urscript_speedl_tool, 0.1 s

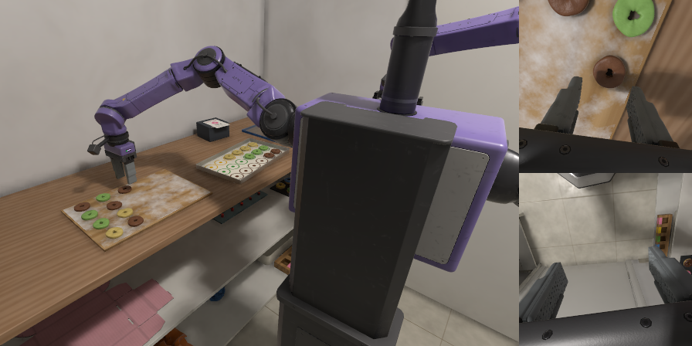R 383 267 831, 0 100 0, -82 0 57, 94. L -434 477 877, 1 100 0, -83 0 56, 53. Base. Camera 534, 1 46 89, 100 -2 0

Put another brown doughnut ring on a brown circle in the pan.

speedl(in_tool([0.000, 0.000, 0.000, 0.00, 0.00, 0.00]), a=5) # right
rq_move(0) # right
speedl(in_tool([0.004, 0.001, 0.001, 0.00, 0.00, 0.00]), a=5) # left
rq_move(112) # left
set_base([0.000, 0.000, 0.00])
